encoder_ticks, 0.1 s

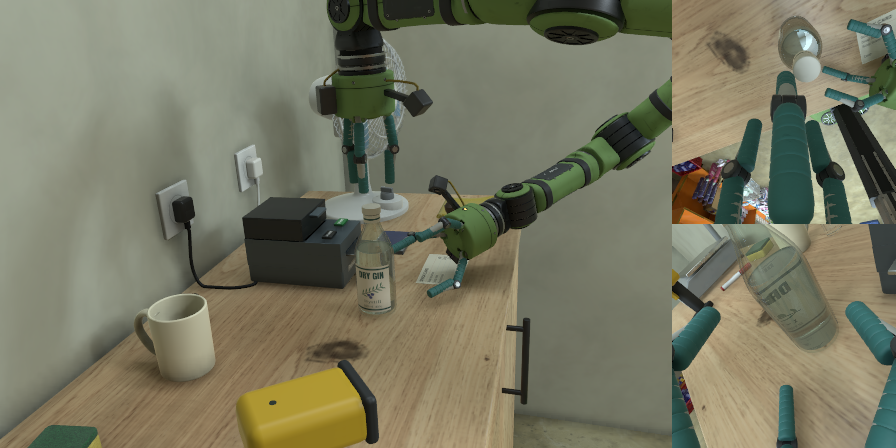R joints 39 23 -69 81 -38 -3 -96, 585 71 71, 64 75 -17, 76 -65 0, 102. L joints 103 10 -111 40 -67 88 -151, 626 137 226, 0 0 -100, 4 -100 0, 47. Torso joints 796. Camera 386 906 454, 34 -88 -34, -94 -33 -8
2492,2307,1266,2969,1611,2010,953,102,3221,2165,787,2503,1281,3052,331,47,796

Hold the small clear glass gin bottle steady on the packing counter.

2494,2307,1263,2969,1612,2009,953,102,3222,2167,787,2507,1280,3052,332,47,796
